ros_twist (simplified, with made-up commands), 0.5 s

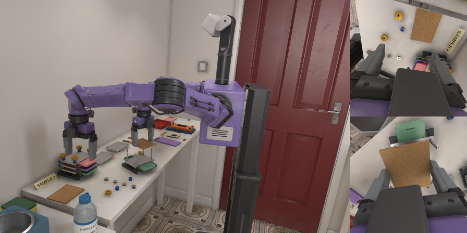R 389 106 128, 0 0 -100, 59 81 0, 86. L 549 390 166, 0 0 -100, 98 -19 0, 94. Base. Camera 123 1192 566, 11 -96 -27, -99 -13 6

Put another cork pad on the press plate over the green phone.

right_twist: {linear: {x: 0.017, y: 0.023, z: -0.026}, angular: {x: 0.00, y: 0.00, z: 0.00}}
right_gripper: {position: 0.081}
left_twist: {linear: {x: 0.000, y: 0.000, z: 0.000}, angular: {x: 0.00, y: 0.00, z: 0.00}}
left_gripper: {position: 0.094}
cmd_vel: {linear: {x: 0.000, y: 0.000}, angular: {z: 0.000}}
